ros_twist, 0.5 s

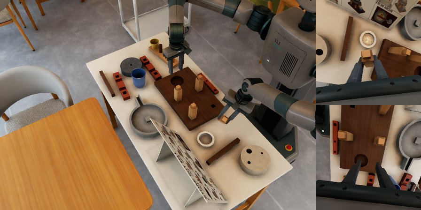R 527 -322 177, 0 0 -100, 100 -1 0, 50. L 492 47 144, 24 -18 -95, 43 -86 27, 32. Base. Camera 1102 530 1258, -28 -52 -81, -86 51 -4

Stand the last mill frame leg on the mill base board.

right_twist: {linear: {x: 0.000, y: -0.002, z: 0.000}, angular: {x: 0.00, y: 0.00, z: 0.00}}
right_gripper: {position: 0.050}
left_twist: {linear: {x: -0.097, y: -0.200, z: -0.020}, angular: {x: 0.52, y: -0.62, z: -0.51}}
left_gripper: {position: 0.021}
cmd_vel: {linear: {x: 0.000, y: 0.000}, angular: {z: 0.000}}
